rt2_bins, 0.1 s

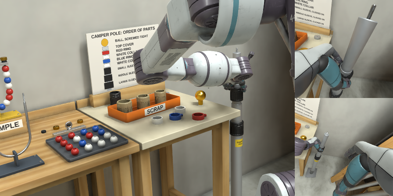R 539 -364 1166, 0 0 -100, 100 0 0, 119, tips 21 -14 152, 30 130 154, 6 130 155. L 793 -174 876, 44 -56 -71, -78 -63 1, 34, tips 23 -21 153, 22 -95 155, 9 -55 78. Camera -815 522 1367, 95 -15 -29, -18 -98 -7

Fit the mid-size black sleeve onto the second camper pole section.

0 128 128 128 128 128 128 0 128 128 128 128 128 128 128 128 128 128 128 116 128 128 128 215 128 128 128 128 128 128 128 128 128
